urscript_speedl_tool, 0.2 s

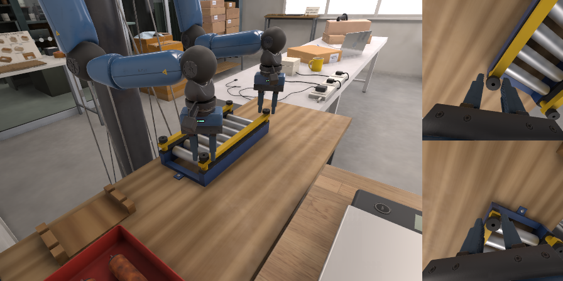R -31 338 489, 0 100 0, -100 0 5, 34. L 182 337 755, 0 100 0, -96 0 29, 34. Base. Camera 435, -2 52 85, 100 4 0

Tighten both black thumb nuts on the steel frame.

speedl(in_tool([0.001, -0.001, -0.004, -0.01, 0.00, -2.27]), a=5) # right
rq_move(163) # right
speedl(in_tool([0.000, -0.001, 0.001, 0.00, 0.00, -2.21]), a=5) # left
rq_move(162) # left
set_base([0.000, 0.000, 0.00])
